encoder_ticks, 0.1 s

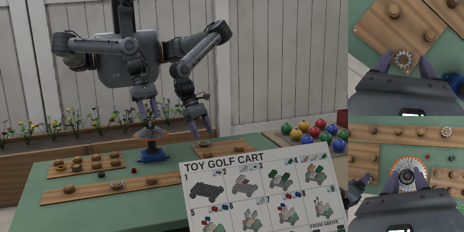R joints 109 11 -102 89 -69 -7 -27, 592 17 180, 46 12 -88, 25 -97 0, 42. L joints 113 31 -128 110 -67 -18 15, 543 243 62, 42 24 -87, 49 -87 0, 72. Torso joints 341. Base. Camera 1991 -169 581, -94 19 -28, 21 97 -6
3290,2178,885,3058,1262,1974,1745,42,3329,2405,595,3294,1285,1841,2213,72,341,0,0,2048

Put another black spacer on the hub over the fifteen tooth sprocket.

3274,2180,877,3062,1275,1957,1745,32,3323,2413,596,3291,1288,1840,2208,72,341,0,0,2048
